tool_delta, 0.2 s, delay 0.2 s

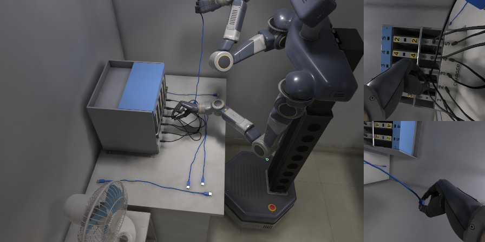R 75 695 1281, -38 56 74, -89 -2 -45, 2, tips 15 34 124, 16 59 126, 7 44 66, -10 42 60, -21 41 54. L -58 1105 952, -76 54 -37, 63 43 -65, 0, tips 15 -37 124, 16 -58 125, 7 -45 63, -10 -43 56, -22 -42 51. Base. Camera 1234, -1 77 64, 100 2 0

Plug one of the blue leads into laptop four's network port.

R511526451492486495498t501506498i501493498m500500500l501500499 L500500500500500500499t501488496i502512496m500500500r500501500l500500500 B500500500
